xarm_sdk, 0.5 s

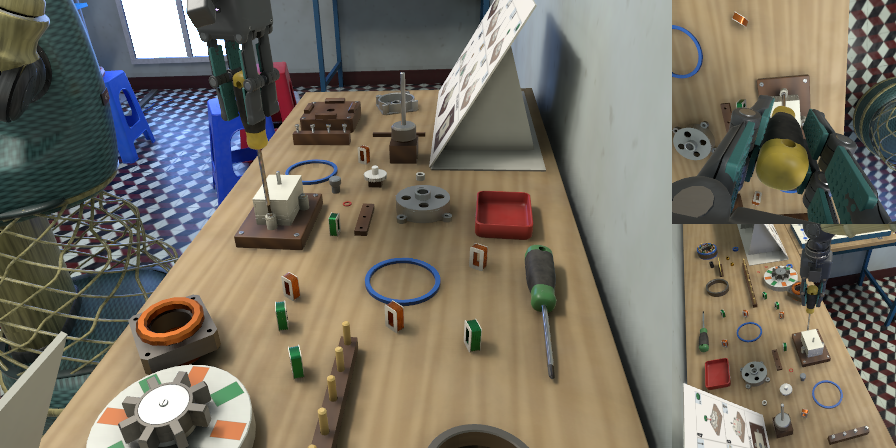R 544 -647 208, 1 -1 -100, -74 67 -1, 31. Camera 563 -1341 423, 10 86 -51, 98 -16 -8
arm.set_servo_cartesian([544.1, -646.8, 207.5, -179.2, 0.3, -132.1])
arm.set_gripper_position(232)

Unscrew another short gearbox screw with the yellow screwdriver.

arm.set_servo_cartesian([545.1, -647.3, 215.3, -179.9, 0.7, -117.5])
arm.set_gripper_position(161)
